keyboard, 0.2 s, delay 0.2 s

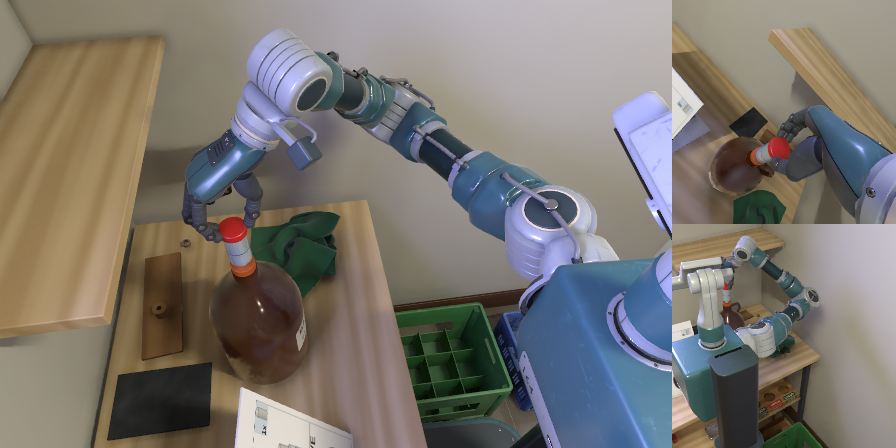R -147 470 381, -1 100 -1, -93 -1 -37, 30, tips 15 24 124, 24 69 125, 6 70 125, -10 43 56, -22 41 51. Base. Camera 1620, -1 78 63, 100 1 0

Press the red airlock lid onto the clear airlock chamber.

> f5 x15
